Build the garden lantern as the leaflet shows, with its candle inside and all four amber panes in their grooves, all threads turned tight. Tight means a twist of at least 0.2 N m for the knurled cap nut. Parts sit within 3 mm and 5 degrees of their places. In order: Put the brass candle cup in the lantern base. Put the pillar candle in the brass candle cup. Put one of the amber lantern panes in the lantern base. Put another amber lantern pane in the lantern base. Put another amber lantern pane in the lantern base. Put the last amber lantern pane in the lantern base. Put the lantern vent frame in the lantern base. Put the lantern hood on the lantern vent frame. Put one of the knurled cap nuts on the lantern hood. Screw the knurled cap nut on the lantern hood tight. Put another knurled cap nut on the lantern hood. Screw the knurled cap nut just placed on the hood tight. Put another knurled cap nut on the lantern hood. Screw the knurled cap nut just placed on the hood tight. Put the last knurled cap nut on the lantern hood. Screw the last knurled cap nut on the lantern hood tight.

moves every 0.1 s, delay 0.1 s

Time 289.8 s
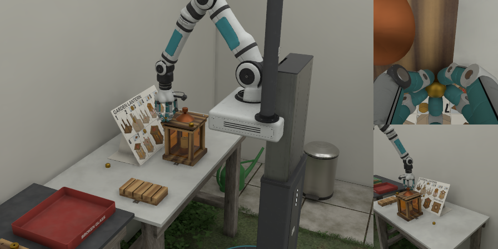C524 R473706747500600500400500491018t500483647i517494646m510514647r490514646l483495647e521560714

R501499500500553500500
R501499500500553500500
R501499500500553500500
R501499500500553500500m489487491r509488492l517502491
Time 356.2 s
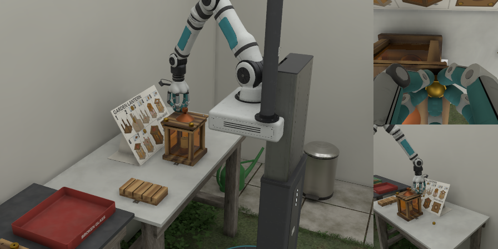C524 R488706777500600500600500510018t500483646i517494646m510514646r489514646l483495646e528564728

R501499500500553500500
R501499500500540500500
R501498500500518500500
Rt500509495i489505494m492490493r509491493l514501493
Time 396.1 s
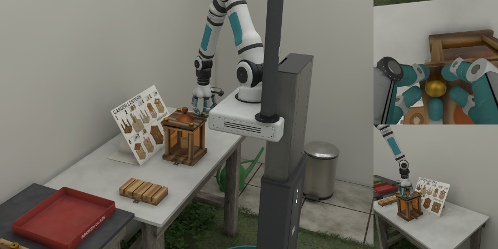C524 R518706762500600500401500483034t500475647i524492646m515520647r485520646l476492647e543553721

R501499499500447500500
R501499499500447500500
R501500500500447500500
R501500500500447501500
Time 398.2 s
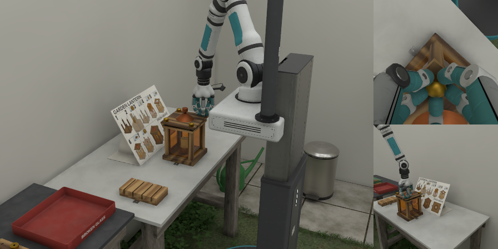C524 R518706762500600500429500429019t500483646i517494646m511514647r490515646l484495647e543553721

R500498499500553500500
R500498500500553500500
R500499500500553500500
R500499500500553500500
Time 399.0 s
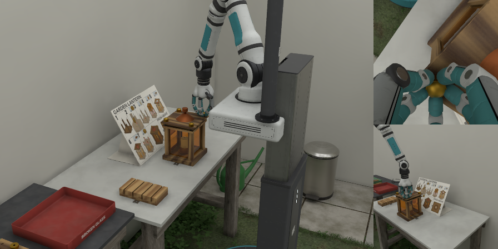C524 R518706762500600499431501572019t500483646i516494646m510514647r490514646l484495647e542553721

R500499500500553501500
R500499500500553501500
R501498500500553500500
R501498500500553500500
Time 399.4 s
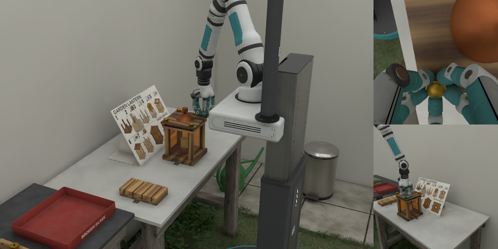C524 R518706762500600500503500600019t500483646i516494646m510514647r489514646l484495646e543553721

R501498500500553500500
R501498500500553500500i487508492m490487492
R501498500500553500500
R501498500500553500500
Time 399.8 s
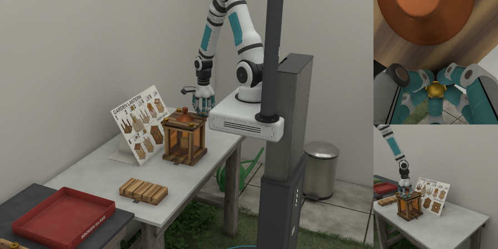C524 R518706762500600500573500568019t500483646i516494646m510514647r489514646l484495646e542553721

R501499500500553500500
R501499500500553500500
R501498500501553500500
R501498500501553500500
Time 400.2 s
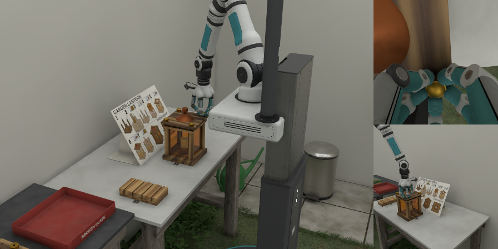C524 R518706762500600500600500495019t500483646i516494646m510514647r489514646l484495646e542554721

R501499500500553500500
R501499500500540501500m491487491r511489492
R501498500500518500500
R501498500500504500500
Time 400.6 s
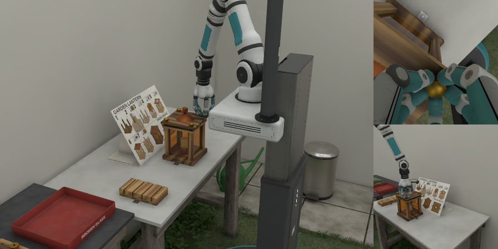C524 R518706762500600500572500430019t500483646i516494646m510514647r489514646l484495646e543553721

hold
Rt500510495r510489492l514502493
Rt500505498i494504497m495494497r505495497l507501497
R501498500500499500500t500500499i500500501m500500501r500500501l501500500
R501499500500498500500t500499500i501500500m500501500r500501500l499500500
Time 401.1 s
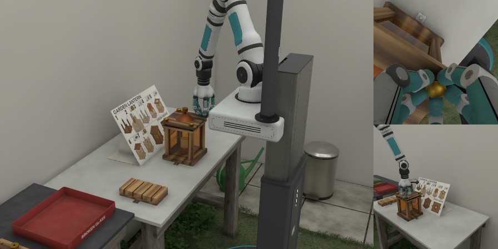C524 R518706762500600500569500428019t500483646i517494646m510514647r489515646l484495647e543553721

Rm501500499r500500499
R502499500500485500500t500499500i501500499m501500499r500500499l499500499
R502499500500464500500t500499499i502500499m501501499r499501499l499499499
R501499499500451500500t500496499i504499499m503503499r498503499l496498499
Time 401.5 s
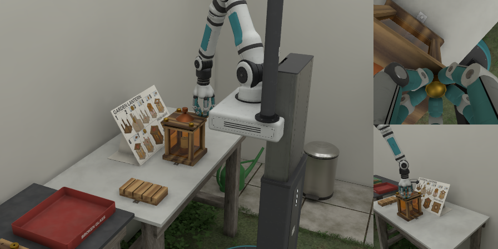C524 R518706762500600500576500435023t500481647i518494647m511516647r488516647l482494647e543553721

R501500499500448500500t500496500i503499500m502503500
R501500499500447501500t500497500r499502500
R501499500500447501500m501502500
R501499500500447500500i501500501
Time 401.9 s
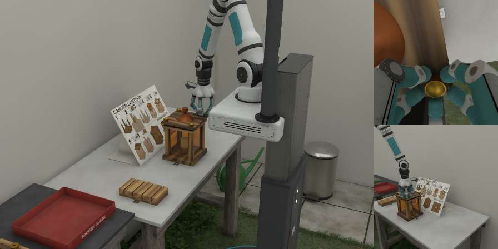C524 R518706762500600500600500505030t500477646i521493646m513518647r486519646l478493646e543553721

R501499500500447500500
R501499499500447500500
R501499500500447500500t500500501l500500501
R501500500500447500500
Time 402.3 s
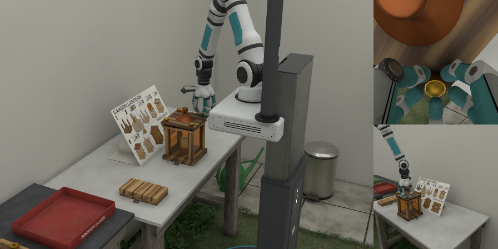C524 R518706762500600500566500575031t500477646i522493647m514519646r486519646l478492646e543553721

R501500500500447500500
R501499499500447500500m500499500
R500499499500448500500
R500499500500448500500
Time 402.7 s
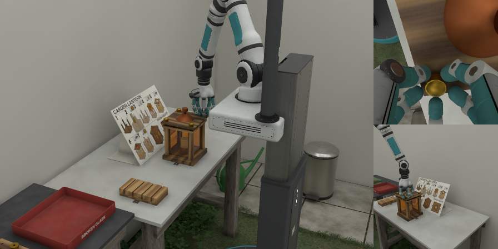C524 R518706762500600500493500600031t500477647i522493647m514519646r486519646l478492647e543553721

R501500500500447500500
R501500500500447500500
R501499499500447500500
R501499499500447500500
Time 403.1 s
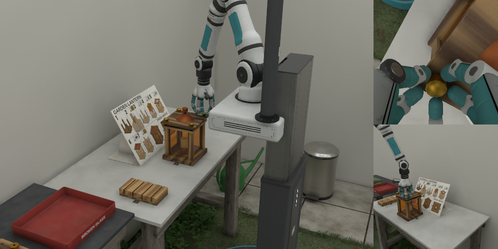C524 R518706762500600500424500565030t500477647i522493647m514519646r486519646l478492647e543553721

R501499499500447500500
R501499500500447500500
R501499500500447500500
R501500500500447500500
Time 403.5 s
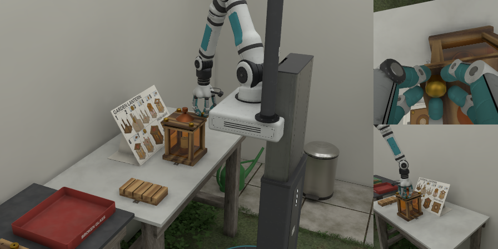C524 R518706762500600500400500491030t500477647i522493647m514519646r486519646l478492647e543553721

R501500500500447500500
R501499500500447500500
R501499499500447500500
R500499499500447501500
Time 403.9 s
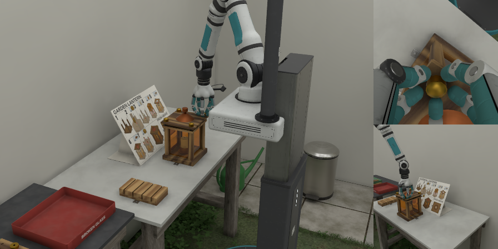C524 R518706762500600500437500423030t500477647i522493647m514519646r486519646l478492647e543553721

R500499500500447501500
R501499500501448500500
R501500500501454500500
R501500499500473500500
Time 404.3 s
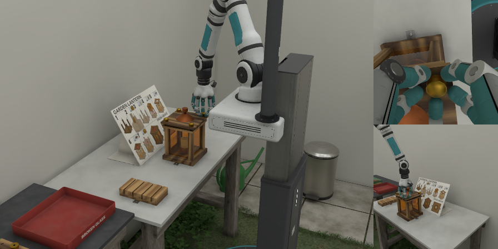C524 R518706762500600500510500401030t500477647i522493647m514519646r486519646l478492647e543553721

hold
R501499500
hold
Rt500503500i497501500m499498501r501499501l503501500
R501499499500501500500t500506500i495502500m497496501r503496501l506502500
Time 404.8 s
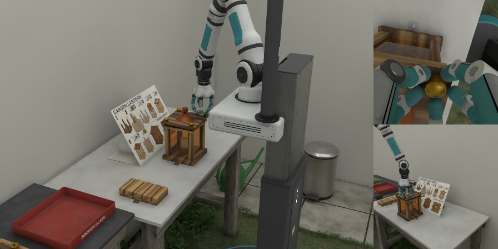C524 R518706762500600500534500406030t500477647i522493647m514519646r486519646l478492647e543553721

R501499499500508500500i494502500m497496500r505493501
R501500500500527500500t500506499i494502499m496495499r503495499l506502499
R501500500500545500500t500501499i494502499m496495499r504494499l506502499
R501500500500552500500t500505497i495501497m496495497r503495496l506502497
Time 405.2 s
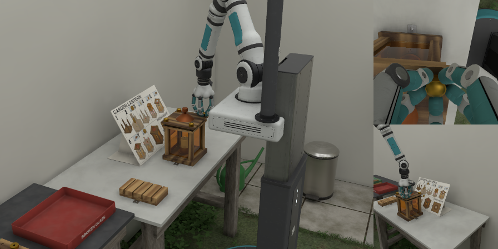C524 R518706762500600500516500401022t500482647i517495647m512516647r489515648l482494647e543553721

R501500500500553500500t500509495i490503494m492490493r507490493l511503494
R501500500500553500500t500513493i485505490m489486489r510485489l516505490
R501499500500553500500t500512494m490487491r509486491
R501499500500553500500i486505492m490487491r508486491
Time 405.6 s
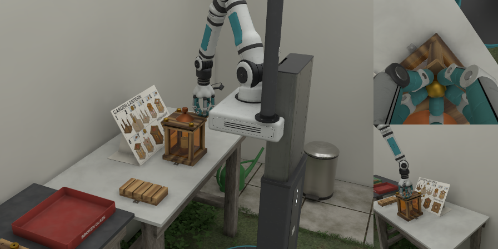C524 R518706762500600500441500419020t500483646i516495646m511514647r490515647l484495647e543553721

R501499500500553500500
R501499500500553500500
R501499500500553500500
R501499500500553500500
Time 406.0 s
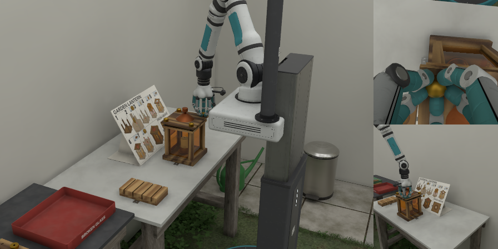C524 R518706762500600500401500485019t500483646i516495646m511514647r491515647l484495647e543553721

R501499500500553500500
R501499500500553500500i486506492r507485492l514504492
R501499500500553500500
R501499500500554500500
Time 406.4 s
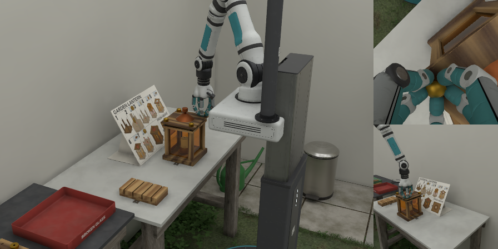C524 R518706762500600500420500560019t500483646i516495646m511514647r491515647l484495647e542553721

R501499500500554500500
R501499500500553500500
R501499500501553500500
R501499500501553500500
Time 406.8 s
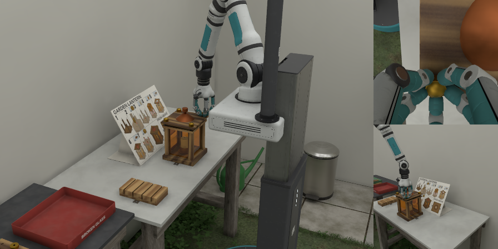C524 R518706762500600500487500599019t500482647i516495646m511514647r490514647l484494647e542554721

R501499500500553501500
R501499500500553501500
R501499500500553500500
R501499500500553500500
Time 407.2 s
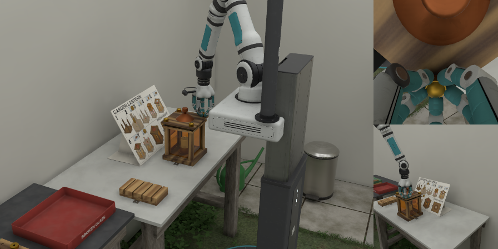C524 R518706762500600500562500578019t500482647i516495646m511514647r490514647l484494647e543553721

R501499500500553500500
R501499500500553500500m492486491r507485491
R501499500500553500500
R501499500500553500500
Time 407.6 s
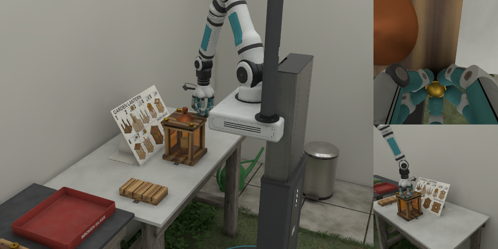C524 R518706762500600500599500511019t500483647i516495646m511514647r490514647l484494647e542554721

R501499500500553500500
R501498500500552500500
R501498500500536500500
hold
